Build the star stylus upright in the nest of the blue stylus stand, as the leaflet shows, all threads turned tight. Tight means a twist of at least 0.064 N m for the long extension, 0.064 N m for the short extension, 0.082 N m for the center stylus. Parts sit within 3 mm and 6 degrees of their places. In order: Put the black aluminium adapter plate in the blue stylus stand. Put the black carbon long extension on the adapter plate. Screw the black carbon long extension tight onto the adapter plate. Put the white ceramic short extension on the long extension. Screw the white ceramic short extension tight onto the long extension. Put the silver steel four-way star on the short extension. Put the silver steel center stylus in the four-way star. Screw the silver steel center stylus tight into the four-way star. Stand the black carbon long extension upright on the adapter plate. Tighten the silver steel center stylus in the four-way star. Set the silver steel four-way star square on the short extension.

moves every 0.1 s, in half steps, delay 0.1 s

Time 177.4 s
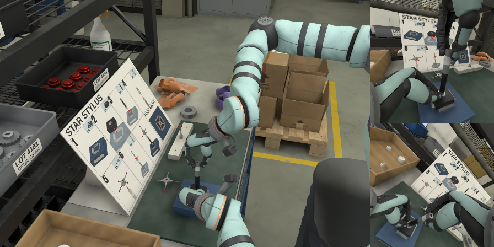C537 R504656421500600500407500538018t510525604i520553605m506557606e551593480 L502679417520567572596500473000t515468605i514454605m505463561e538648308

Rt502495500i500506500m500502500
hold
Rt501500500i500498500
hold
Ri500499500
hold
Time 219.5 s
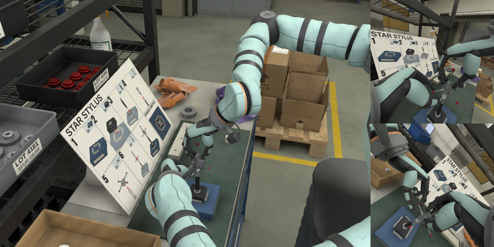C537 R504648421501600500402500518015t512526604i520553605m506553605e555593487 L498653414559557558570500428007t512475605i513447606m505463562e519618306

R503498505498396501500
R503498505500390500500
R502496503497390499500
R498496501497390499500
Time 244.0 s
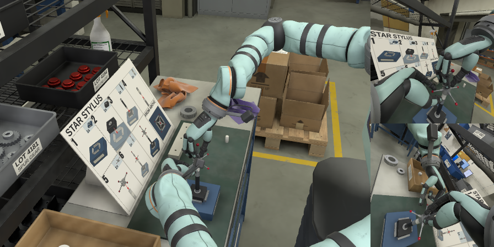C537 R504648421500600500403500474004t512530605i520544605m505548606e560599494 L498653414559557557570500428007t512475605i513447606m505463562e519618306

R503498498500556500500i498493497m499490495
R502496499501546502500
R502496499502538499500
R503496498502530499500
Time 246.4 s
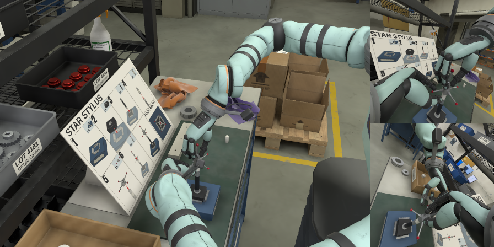C537 R504648421500600501422500438006t512529606i520547606m506549607e563600497 L498653414559557557570500428007t512475605i513447606m505463562e519618306

Rt501510496i499496498m499496497
Rt501516494i498494498m499493496
Rt501519492i498492496m499491495
hold
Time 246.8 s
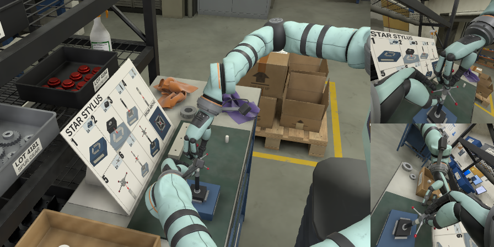C537 R504648421500600500427500432004t513531605i520546606m505548606e563601497 L498653414559557557570500428007t512475605i513447606m505463562e519618306

hold
R503498501500534500500i498493497m499490495
R503498501500566500500t501516494
R503496498501574502500
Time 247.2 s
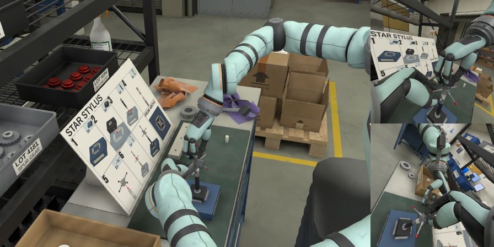C537 R504649421501600500416500446002t512532604i520544604m505549606e562599496 L498653414559557557570500428007t512475605i513447606m505463562e519618306

R502496496503572501500
R501496497500564500500
R502496499500554500500t505517494i499496499m500489495
R503496501503544501500
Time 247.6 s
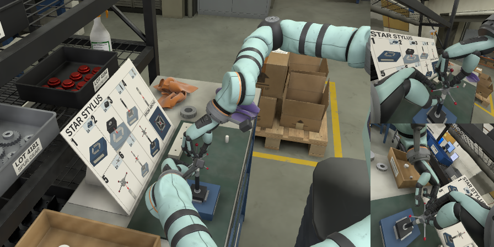C537 R504649421500600499400500494001t509532604i520542604m505549606e557597490 L498653414559557557570500428007t512475605i513446606m505463562e519618306

R502496499503534501500 Li500501499
R502496499500528500500
R503496501500524500500t507516494m499487494
R503496501500522500500
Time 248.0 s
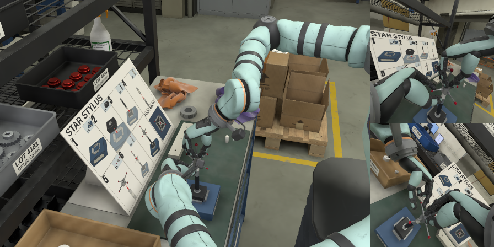C537 R504649421500600500402500519000t508533604i520541604m505550606e554595485 L498653414559557557570500428008t512475605i513446605m505463562e519618306

R502496499500520500500
R502496499500516500500
R503496501500514500500
R503496501500512500500 Li500501500
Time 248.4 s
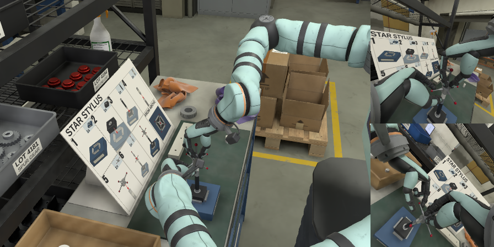C537 R503649421500600500405500532000t509533604i520541604m505550606e552593482 L498653414559557557570500428008t512475605i513446605m505463562e519618306

R503496501500510500500t509516494m500487493
hold
hold
Rt507512496i499498499m498490496 L503494501t500501500
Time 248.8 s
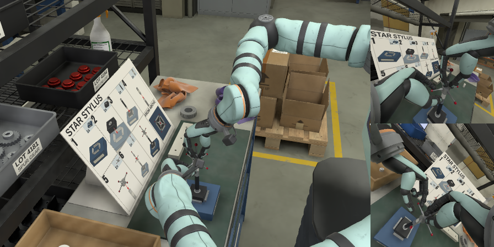C537 R503649421500600500407500538000t509533604i520541604m507550606e552592481 L498653414559557557570500428008t512475605i513446605m505463562e519618306

Rt502504499i499499500m499496499 L502492499
Rt500499500i500501500m499500500 L501490497
Rt500498500i500501500m500501500 L501486497
Rt500498500i500502500m500502500 L501484497
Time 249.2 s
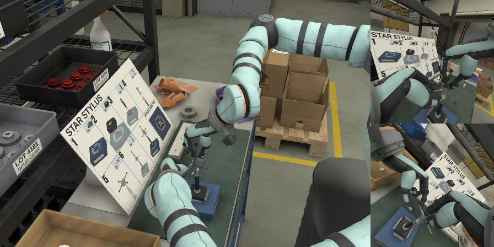C537 R503648421500600500407500538003t509531604i520542604m506551607e552592481 L498652413559557557570500428008t512476605i513446605m505463562e519617306

R503496501t500498500i500503500m500502499 L501486497502496499500t500502500i500497500
R503486501t501495500i501510501m500505499 L505490497503486498500t500503500i500496500
R503474501t502489500i502517501m500509499 L510492497506476499500
R503460501t503490500i500515500m500507499 L512494497510472497500e495456482
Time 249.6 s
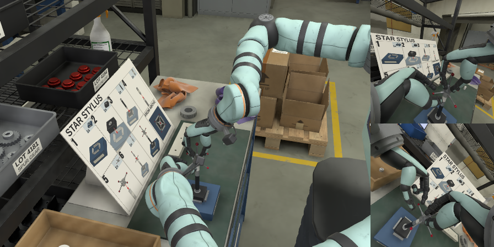C537 R503647421500600500407500538011t509528604i520547605m506555606e552591482 L498650413555555563575501434011t512478605i513444605m505463562e520613302

R503450501i499509500m500503499 L517494502511474496500e478410506
R506446506500496500500t502497500 L520492502511474496500e466364538
R512446516500490500500 L513492495511468496500e474376554
R524454537500478500500 L512492493511466496500
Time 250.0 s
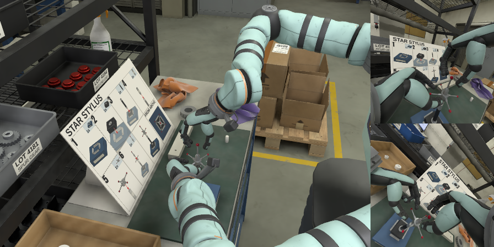C537 R504636421500600500406500535028t512519604i520559605m506560605e554584484 L500648413542547578587504451013t512479605i513443605m505463562e514589308

R538466559500464500500 L513498495510464497500
R546474573500454500500 L516500496511464496500
R549478578500450500500 L517496497511464496500
R550478580500448500500 L517496497511466496500
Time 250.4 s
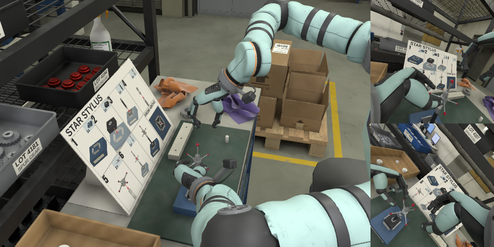C537 R512629434500600500400500507028t512519604i520559605m506560605e570586504 L502648412520539590597504477013t512479605i513443605m505463562e513587312

R550480580501448497500 L515496498511466496500
R542484566501456497500 L513498499511466496500
R530486548500468500500 L513498499511468496500t501498500
R517492525500482500500 L511500503510476497500t501496499i500501500
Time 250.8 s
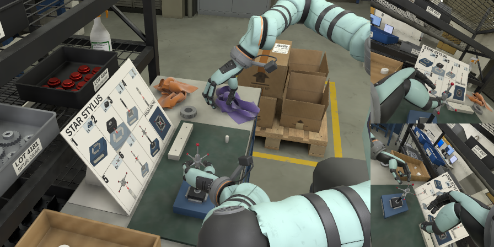C537 R522625451500600500405500470028t512519604i520559605m506560605e590586516 L504647412494530595600501506013t512478605i513443605m505463562e512594316

R507496508 L506502510506486499500t501492498i501505499m500501499
L501506518t500498500i500501500m500501500
L498506520502498499500t500496499i500504499m500500499e496508530
R502498499500500500500 L499506522t500494499i500506499m500500497
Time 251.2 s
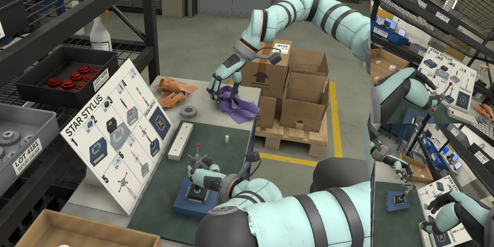C537 R522625452500600500405500467028t512519604i520559605m506560605e592586517 L504648415489527595599500512006t513474604i513445605m505464562e511598322

L501506522t500503501i500499501m500500501
L501506518
L500502512m500500502
L500500504t500503500
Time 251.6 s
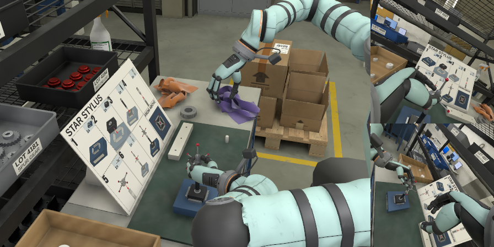C537 R523625453500600500405500467028t512519604i520559605m506560605e593586517 L504650420488527596599500512008t513475605i513445605m505464562e511599326

hold
L502498499
hold
hold
hold
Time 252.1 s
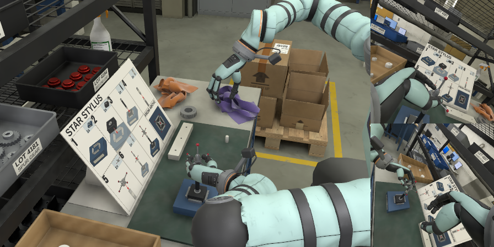C537 R523625452500600500405500467028t512519604i520559605m506560605e593586517 L504651420488527596599499512010t513477604i513445606m506464562e511600326

hold
hold
R502498496
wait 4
L502496496t500497500i500504500
L502496496498500501500t500495500i500506500
Li500506500
Lt500496500i501507499
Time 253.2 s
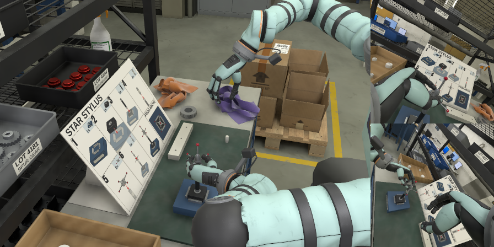C537 R523625452500600500405500467028t512519604i520559605m506560605e592586517 L504650420488528595599500512004t513473604i513449606m506464562e511599326

Lt500496500i501507499
Lt499500500i500503499
Lt501488496i502513495m500500499
Lt503476489i505524488m500500497
Lt504468483i506530482
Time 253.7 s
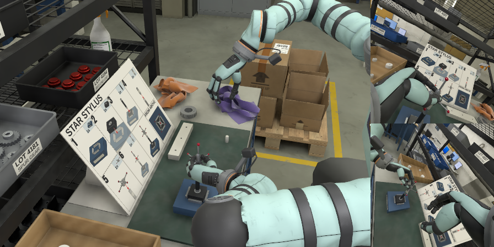C537 R523626452500600500405500467028t512519604i520559605m506560605e592586517 L504651420488528595599500512001t513471604i513453605m506464561e511599326

Lt504470484m500500497
Li507530482m500500497
hold
Lm500500497
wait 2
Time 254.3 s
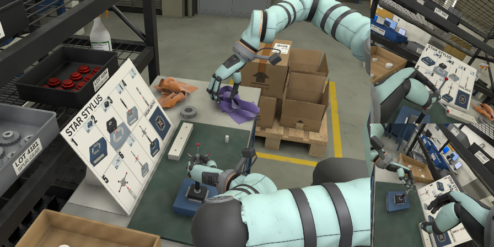C537 R523626452500600500405500467028t512519604i520559605m506560605e592586517 L504651420488528595599500512000t513470604i513453605m506463556e511599326

L501498497500508500500t504471485m500500498
L499498498500518500500
R501496497 L498498497500522500500
L498498497500522500500m500499498
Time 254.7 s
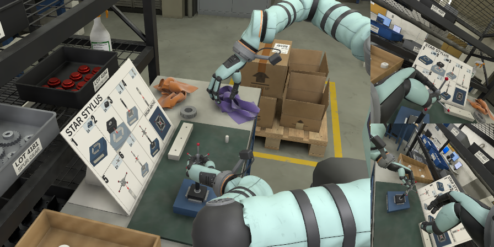C537 R523625452500600500405500467028t512519604i520559605m506560605e592586517 L504651420498528596600500502000t513470604i513453605m506463554e511598323

L499496498500522500500
L499496498502522499500
L497496499501522502500
L499496498501522502500e502492487
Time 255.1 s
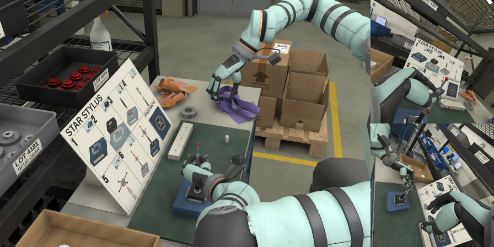C537 R522625452500600500405500467028t512519604i520559605m506560605e592586517 L503651420514528595599500485000t513470604i513453605m506462553e511596318

L499496498500520500500
L497496499500520500500
L498496501500522500500
L499496498500520500500
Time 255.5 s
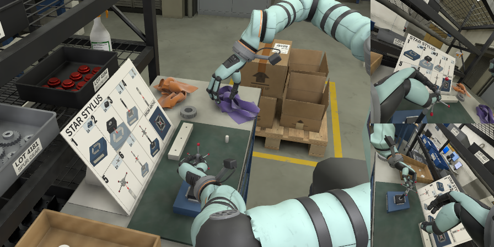C537 R522625452500600500405500467028t512519604i520559605m506560605e592586517 L503651420529528592595500470000t513470604i513453605m506462553e512596316

L501498497500512500500
Lt503477490i505523488
L502496499t501492497i502508497
Lt500501500i500499500
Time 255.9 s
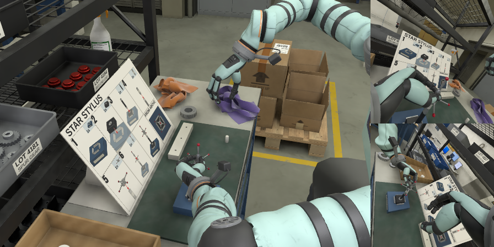C537 R522625452500600500405500467028t512519604i520559605m506560605e592586517 L503651420534528590594500465001t513471604i514453605m506462553e512596315

Li500498500
Lt499501500i499498500
Lt500501500i500498500
Lt500505500i500495500m500500501
Lt500504500i500494500m500500503
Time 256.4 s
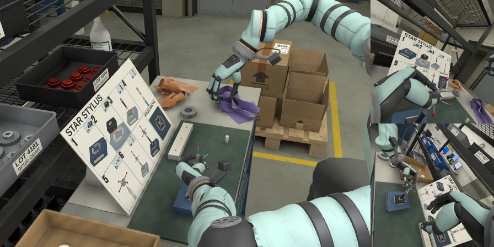C537 R522625452500600500405500467028t512519604i520559605m506560605e592586517 L503651420534528590594500465005t513474604i513449605m506462553e512596315

Li499495500m500501504
Li499498500m500501506
Lm500500504
Lm499499503
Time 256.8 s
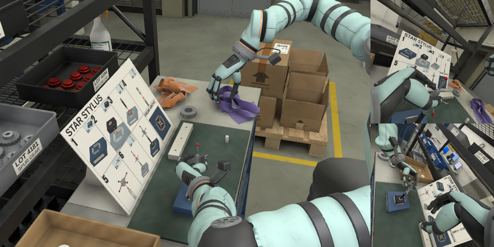C537 R522625452500600500405500467028t512519604i520559605m506560605e592586517 L503651420534528590594500465010t513477604i513444605m506463558e512596315

Lm500500502
Lm500500502
hold
Lm500500502
L503496498500494500500
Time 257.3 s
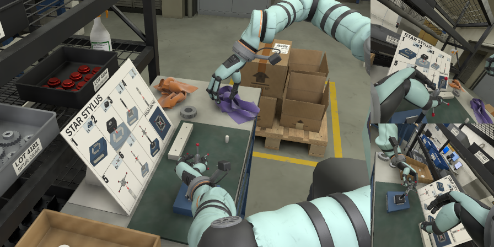C537 R522625452500600500405500467028t512519604i520559605m506560605e592586517 L503651420534528590594500465010t513477604i513444605m506463561e512596315

L504496500500488500500
L506498499500480500500
L508498498500472500500
L509496499500466500500
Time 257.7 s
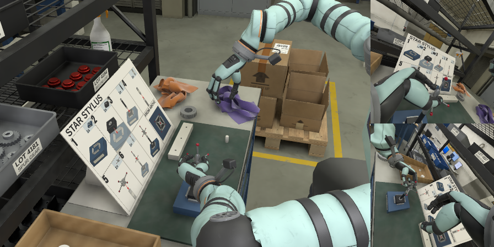C537 R522625452500600500405500467028t512519604i520559605m506560605e592586517 L503650420520527594598500479010t513477604i513444605m506463562e512596317

L509498499500466500500
L506500499500466500500
L506498499501468502500
L506496499501474502500
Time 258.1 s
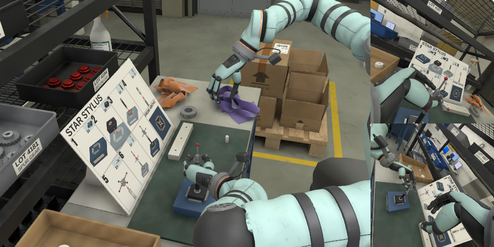C537 R522625452500600500405500467028t512519604i520559605m506560605e592586517 L504651420496528596600500504010t513477604i513445605m506463562e511599323

L506498499500482500500
L504498500
hold
hold
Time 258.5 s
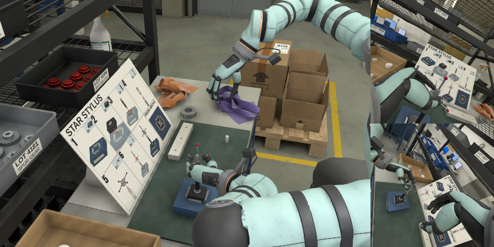C537 R522625452500600500405500467028t512519604i520559605m506560605e592586517 L504651420488528595599500512010t513477604i513445605m506463562e511600325

hold
Lt499498500i500503500
Lt500496500i501505500
Lt500496500i501505500
Lt500496500i501505500
Lt500496500i500505500
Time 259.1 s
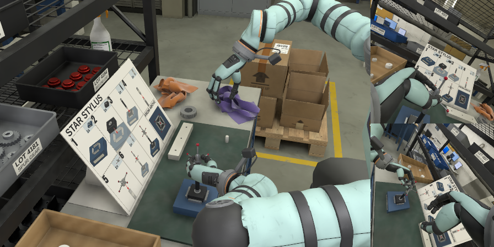C537 R522625452500600500405500467028t512519604i520559605m506560605e592586517 L504651420488528595599500512004t513473604i513449606m506463562e511600325

Lt500496500i500506500
Lt499500500i500502499
Lt501488496i502513495m500500499
Lt503476489i505524487m500500497
Lt504468483i506530482
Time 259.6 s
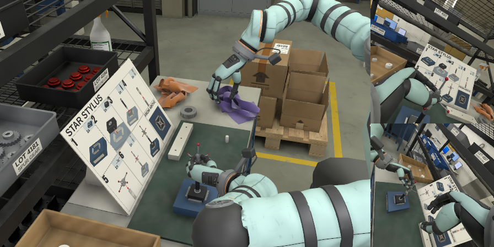C537 R522625452500600500405500467028t512519604i520559605m506560605e592586517 L504651420488528595599500512001t513472604i513452605m506463562e511600325

Lt504470484m500500497
Lt504470484m500500497
Li506530482
Lm500500497
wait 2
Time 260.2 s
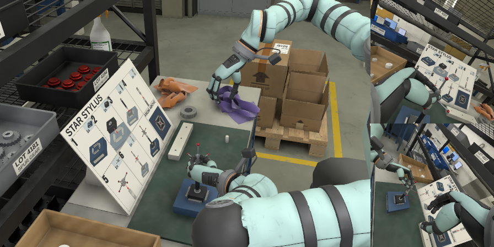C537 R522625452500600500405500467028t512519604i520559605m506560605e592586517 L504651420488528595599500512000t513470604i514453605m506463556e511600325

Lm500500498
L501498497500508500500
L499498498500518500500
L498496497500522500500m500499498e501482481
L498496497500522500500
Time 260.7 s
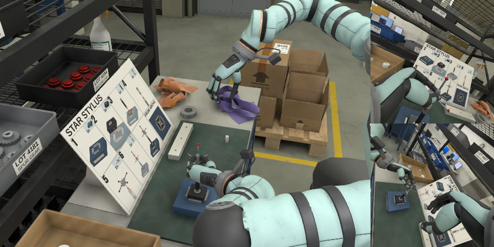C537 R522625452500600500405500467028t512519604i520559605m506560605e592586517 L504651420498528596600500502000t513470604i514453605m506463554e511598322

L499496498500522500500
L499496498500522500500
L497496499500522500500
L499496498501522502500
